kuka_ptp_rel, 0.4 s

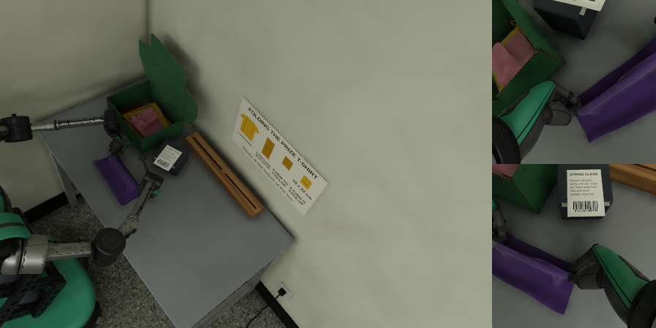R joints 69 29 -83 64 87 -60 43, 542 -83 36, -50 40 -77, 84 2 -54, 0, tips 14 41 125, 22 50 126, 5 49 125, -13 47 122, -28 49 109. L joints 53 12 -42 57 36 -89 22, 546 123 36, -54 4 -84, -84 6 54, 0, tips 14 -53 119, 27 -51 125, 3 -57 126, -12 -49 122, -27 -50 109. Torso joints 312. Base. Camera 131 -797 1534, 48 30 -82, 74 -65 19

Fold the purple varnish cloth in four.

R: PTP_REL {A1 -0.49, A2 -1.28, A3 -0.04, A4 -2.28, A5 -0.17, A6 0.26, A7 -1.09}
R: GRIP(0.1)
L: PTP_REL {A1 0.64, A2 -1.12, A3 -0.14, A4 -3.39, A5 -0.16, A6 1.70, A7 -1.12}
